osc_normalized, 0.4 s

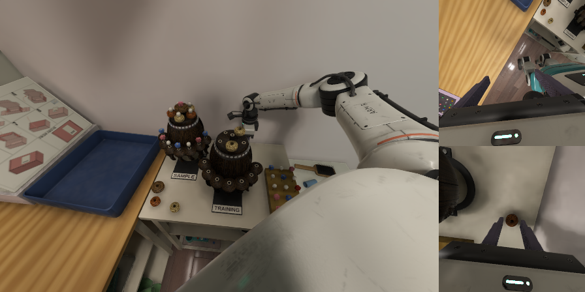R 522 -463 41, 0 0 -100, 77 -63 0, 48. L 208 309 511, 0 0 -100, 0 -100 0, 128. Base. Head -34 45. Camera 137 -45 600, 59 -39 -71, -56 -83 0

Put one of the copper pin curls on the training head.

[-0.004, -0.005, -0.140, 0.000, 0.000, 0.000, 0.25, 0.000, 0.000, 0.000, 0.000, 0.000, 0.000, -1.00, 0.000, 0.000, 0.000, 0.000, 0.000]
